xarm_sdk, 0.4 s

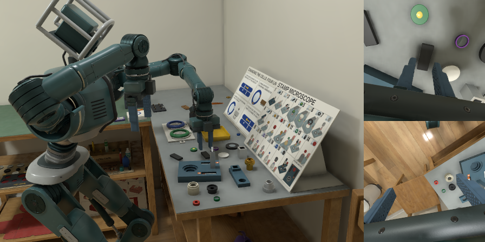R 343 -241 288, 0 -1 -100, 0 100 -1, 110. L 469 131 47, 0 0 -100, 89 46 0, 31. Base. Camera 659 -1148 616, -20 92 -33, 98 19 -5
right.set_servo_cartesian([343.1, -240.8, 288.5, -179.6, -0.2, 180.0])
right.set_gripper_position(850)
left.set_servo_cartesian([468.6, 130.6, 47.1, 180.0, 0.1, 117.7])
left.set_gripper_position(237)
base.move(0.0, 0.0, 0.0)

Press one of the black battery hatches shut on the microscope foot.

left.set_servo_cartesian([468.5, 131.0, 21.9, 180.1, 0.2, 118.0])
left.set_gripper_position(279)
